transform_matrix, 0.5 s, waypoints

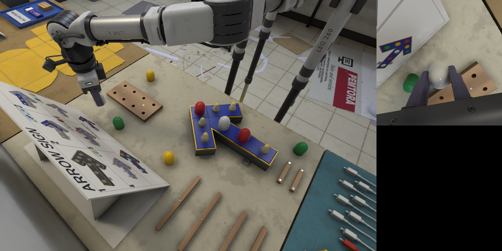R 796 -298 72, 0 0 -100, -46 -89 0, 33. Base. Camera 977 205 548, -48 -36 -80, -64 77 4
matrix: 0.889 -0.458 0.002 0.796 -0.458 -0.889 0.000 -0.298 0.002 -0.001 -1.000 0.072; gripper: 0.033
base: 0.000 0.000 0.000

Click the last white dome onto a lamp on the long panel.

matrix: 0.934 -0.357 0.001 0.762 -0.357 -0.934 0.003 -0.209 0.000 -0.003 -1.000 0.122; gripper: 0.022
